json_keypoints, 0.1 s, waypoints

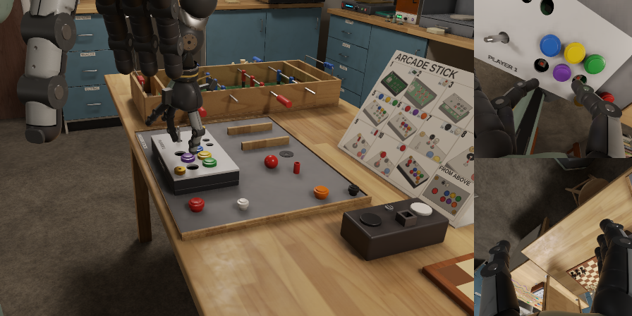R 493 -265 417, 0 0 -100, 0 100 0, 126, tips 0 -75 145, 23 74 147, 0 74 147, -23 74 147. L 328 325 104, -7 4 -100, 84 -54 -9, 48, tips 0 37 147, 23 -102 129, 0 -28 146, -23 -103 129. Base. Camera 655 -545 507, -20 88 -44, 97 23 2
{"right": {"points": [493.6, -264.4, 537.2, 493.3, -337.6, 417.3, 493.3, -191.5, 417.1], "thumb": [0.0, -75.3, 145.1], "index": [23.0, 73.6, 146.7], "middle": [0.0, 73.6, 146.7], "ring": [-23.0, 73.6, 146.7]}, "left": {"points": [336.4, 319.6, 223.7, 356.0, 306.5, 101.2, 299.1, 343.1, 107.0], "thumb": [0.0, 37.3, 147.2], "index": [23.0, -102.4, 129.2], "middle": [0.0, -28.3, 146.5], "ring": [-23.0, -102.7, 129.1]}, "base": [0.0, 0.0, 0.000]}

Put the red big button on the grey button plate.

{"right": {"points": [492.5, -265.6, 537.5, 492.5, -338.7, 417.5, 492.4, -192.6, 417.5]}, "left": {"points": [350.9, 290.5, 228.9, 371.1, 281.5, 107.1, 315.3, 306.6, 111.4], "thumb": [0.0, 31.0, 145.1], "index": [23.0, -102.0, 129.8], "middle": [0.0, -28.5, 146.4], "ring": [-23.0, -102.1, 129.5]}, "base": [0.0, -0.2, 0.000]}
